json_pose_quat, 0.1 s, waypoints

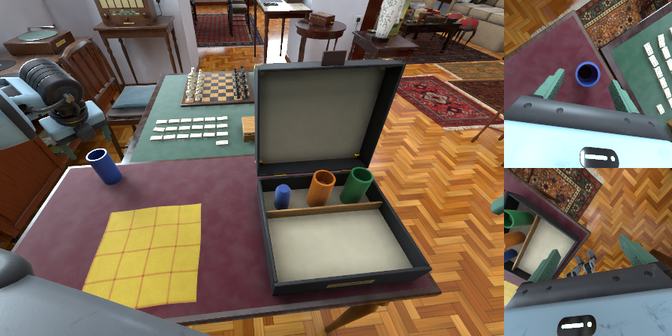R 440 -349 1055, 15 -7 -99, -34 -94 1, 110. L 511 561 946, 17 34 -92, 91 -41 1, 84. Base. Head 15 46. Camera 186 21 1326, 67 18 -72, 26 -97 0
{"right": {"position": [0.440, -0.349, 1.055], "rotation": [0.020, 0.982, -0.169, 0.081], "gripper": 0.110}, "left": {"position": [0.511, 0.561, 0.946], "rotation": [0.101, -0.824, -0.532, -0.166], "gripper": 0.084}, "base": [0.000, 0.000, 0.000], "head": [0.260, 0.802]}

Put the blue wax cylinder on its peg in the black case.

{"right": {"position": [0.439, -0.349, 1.054], "rotation": [0.014, 0.982, -0.171, 0.077]}, "left": {"position": [0.515, 0.569, 0.916], "rotation": [0.101, -0.825, -0.531, -0.167]}, "base": [0.000, 0.000, 0.001], "head": [0.256, 0.802]}
